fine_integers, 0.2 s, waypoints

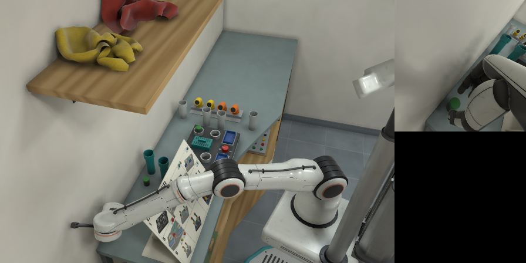R 724 438 62, 20 12 -97, 50 -87 0, 25, tips 21 34 176, 22 99 178, 9 62 105, -14 57 93, -30 55 85. Base. Camera -11 868 1283, 42 -61 -67, -84 -55 -2
72429,43762,6237,-29555,-7936,-3411,2503,2122,3408,17636,2152,9913,17811,886,6168,10520,-1390,5686,9345,-2992,5548,8497,0,0,0

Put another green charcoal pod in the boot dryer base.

72480,43756,5033,-29536,-7940,-3444,1946,2122,3908,17636,2152,9313,17811,845,6218,10447,-1398,5694,9320,-2956,5573,8431,-3,15,1
